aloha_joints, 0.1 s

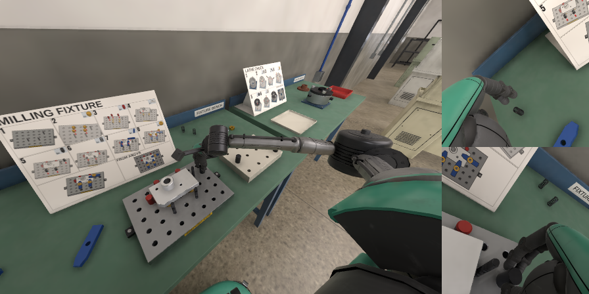R joints 68 57 -75 121 39 -74 67, 485 -157 53, 0 0 -100, 100 1 0, 15, tips 14 30 124, 24 58 125, 6 61 125, -10 43 55, -22 42 50. L joints 109 111 -95 130 73 -67 32, 384 425 172, 1 -1 -100, -99 -17 0, 95, tips 15 8 124, 23 -102 125, 6 -102 126, -10 -40 66, -22 -40 59. Torso joints 273. Base. Head -26 35. Camera 120 -39 476, 67 -36 -65, -44 -90 4
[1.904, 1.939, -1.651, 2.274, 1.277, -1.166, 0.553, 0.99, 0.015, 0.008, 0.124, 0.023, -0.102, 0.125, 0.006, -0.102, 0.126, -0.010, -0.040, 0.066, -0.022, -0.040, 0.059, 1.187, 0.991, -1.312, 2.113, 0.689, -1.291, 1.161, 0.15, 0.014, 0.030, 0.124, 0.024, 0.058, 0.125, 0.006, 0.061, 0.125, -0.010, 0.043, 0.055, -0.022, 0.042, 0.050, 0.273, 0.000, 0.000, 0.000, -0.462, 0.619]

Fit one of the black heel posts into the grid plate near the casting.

[1.904, 1.938, -1.651, 2.274, 1.277, -1.166, 0.553, 0.99, 0.015, 0.007, 0.125, 0.023, -0.102, 0.125, 0.006, -0.102, 0.126, -0.010, -0.040, 0.065, -0.021, -0.040, 0.059, 1.186, 0.991, -1.314, 2.112, 0.688, -1.290, 1.161, 0.18, 0.015, 0.028, 0.124, 0.023, 0.060, 0.125, 0.006, 0.063, 0.125, -0.010, 0.043, 0.056, -0.022, 0.042, 0.050, 0.273, 0.000, 0.000, 0.000, -0.461, 0.618]
